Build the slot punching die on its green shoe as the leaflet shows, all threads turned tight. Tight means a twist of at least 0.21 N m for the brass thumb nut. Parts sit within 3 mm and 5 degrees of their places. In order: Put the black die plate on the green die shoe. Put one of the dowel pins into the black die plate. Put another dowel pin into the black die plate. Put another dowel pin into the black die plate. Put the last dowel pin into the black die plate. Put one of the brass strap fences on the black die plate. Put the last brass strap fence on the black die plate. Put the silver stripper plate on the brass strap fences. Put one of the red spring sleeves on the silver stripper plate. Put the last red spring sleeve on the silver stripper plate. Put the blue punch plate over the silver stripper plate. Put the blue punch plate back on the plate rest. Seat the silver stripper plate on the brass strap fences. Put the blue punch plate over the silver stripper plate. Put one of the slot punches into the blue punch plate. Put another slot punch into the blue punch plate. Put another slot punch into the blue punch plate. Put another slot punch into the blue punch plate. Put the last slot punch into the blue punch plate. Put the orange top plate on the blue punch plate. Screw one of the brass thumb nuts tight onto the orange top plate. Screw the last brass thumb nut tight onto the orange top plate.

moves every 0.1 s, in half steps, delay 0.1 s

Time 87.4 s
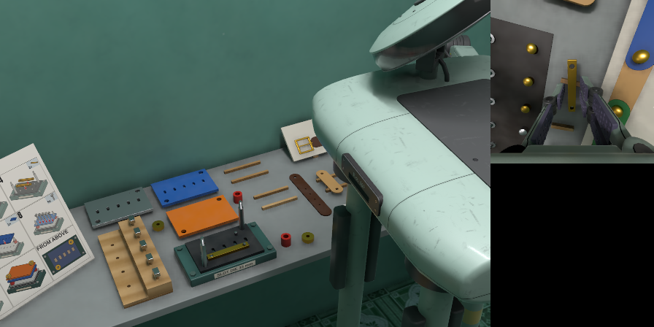C535 R632748636491599496441498581024e632691548

hold
hold
hold
hold
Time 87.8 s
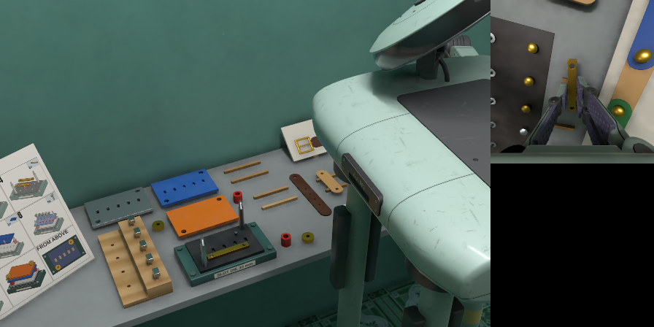C535 R632748636491599496441498581013e632691548

hold
hold
hold
R496488499
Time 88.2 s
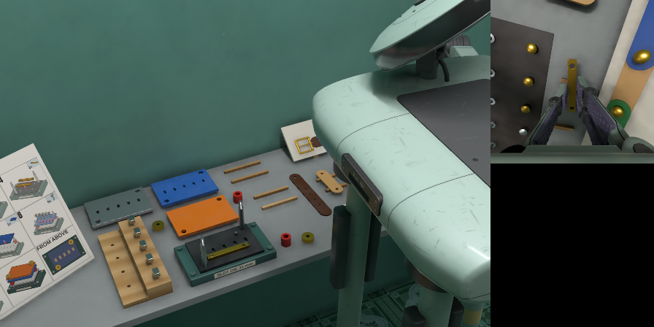C535 R632748636491599496441498581013e631691548

R492472496
R477460482500502500500
R458456467
R433454450500502500500
